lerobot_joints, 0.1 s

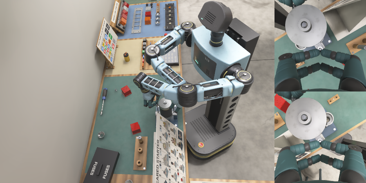R joints 90 -5 -98 99 -96 99 75, 334 51 956, 15 -28 -95, -88 -48 0, 0, tips 19 -8 109, 19 8 109, -19 6 108, -19 -6 108. L joints 96 -7 -108 64 -73 94 97, 441 -31 955, -16 27 -95, 87 49 -1, 0, tips 19 8 109, 19 -9 109, -19 -6 108, -19 6 108. Torso joints 727. Base. Camera 696 677 2124, -14 -59 -80, -89 42 -16
{"right_j1.pos": 89.8, "right_j2.pos": -4.6, "right_j3.pos": -98.4, "right_j4.pos": 98.9, "right_j5.pos": -96.2, "right_j6.pos": 99.5, "right_j7.pos": 74.7, "right_grip.pos": 0, "right_thumb_x.pos": 18.6, "right_thumb_y.pos": -8.3, "right_thumb_z.pos": 108.8, "right_index_x.pos": 18.6, "right_index_y.pos": 8.2, "right_index_z.pos": 108.7, "right_middle_x.pos": -18.6, "right_middle_y.pos": 5.7, "right_middle_z.pos": 107.6, "right_ring_x.pos": -18.6, "right_ring_y.pos": -5.8, "right_ring_z.pos": 107.8, "left_j1.pos": 95.7, "left_j2.pos": -7.1, "left_j3.pos": -108.0, "left_j4.pos": 63.7, "left_j5.pos": -73.4, "left_j6.pos": 93.9, "left_j7.pos": 97.3, "left_grip.pos": 0, "left_thumb_x.pos": 18.6, "left_thumb_y.pos": 8.0, "left_thumb_z.pos": 108.9, "left_index_x.pos": 18.6, "left_index_y.pos": -8.5, "left_index_z.pos": 109.2, "left_middle_x.pos": -18.6, "left_middle_y.pos": -5.5, "left_middle_z.pos": 108.0, "left_ring_x.pos": -18.6, "left_ring_y.pos": 6.4, "left_ring_z.pos": 107.9, "t1.pos": 727.1, "forward.pos": 0.0, "left.pos": 0.0, "turn_left.pos": 0.0}

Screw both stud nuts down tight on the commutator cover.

{"right_j1.pos": 90.3, "right_j2.pos": -5.2, "right_j3.pos": -98.5, "right_j4.pos": 96.9, "right_j5.pos": -94.4, "right_j6.pos": 99.4, "right_j7.pos": 79.5, "right_grip.pos": 0, "right_thumb_x.pos": 18.6, "right_thumb_y.pos": -2.3, "right_thumb_z.pos": 105.8, "right_index_x.pos": 18.6, "right_index_y.pos": 0.7, "right_index_z.pos": 103.7, "right_middle_x.pos": -18.6, "right_middle_y.pos": -0.2, "right_middle_z.pos": 103.6, "right_ring_x.pos": -18.6, "right_ring_y.pos": 0.2, "right_ring_z.pos": 103.8, "left_j1.pos": 96.8, "left_j2.pos": -7.7, "left_j3.pos": -108.9, "left_j4.pos": 65.2, "left_j5.pos": -73.9, "left_j6.pos": 93.3, "left_j7.pos": 92.2, "left_grip.pos": 0, "left_thumb_x.pos": 18.6, "left_thumb_y.pos": 3.5, "left_thumb_z.pos": 106.4, "left_index_x.pos": 18.6, "left_index_y.pos": -1.0, "left_index_z.pos": 103.8, "left_middle_x.pos": -18.6, "left_middle_y.pos": -0.3, "left_middle_z.pos": 104.6, "left_ring_x.pos": -18.6, "left_ring_y.pos": 0.9, "left_ring_z.pos": 104.4, "t1.pos": 725.8, "forward.pos": 0.0, "left.pos": 0.0, "turn_left.pos": 0.0}
